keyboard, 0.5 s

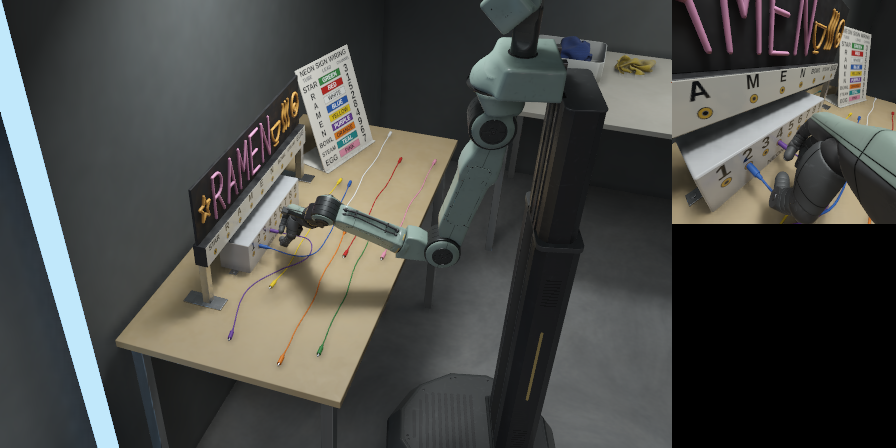R -164 1372 1821, -49 87 0, -8 -4 100, 10, tips 22 36 129, 23 77 131, 8 52 89, -14 48 80. Base. Camera 2305, 0 59 81, 100 0 0

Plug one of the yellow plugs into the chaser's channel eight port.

> s44 q19
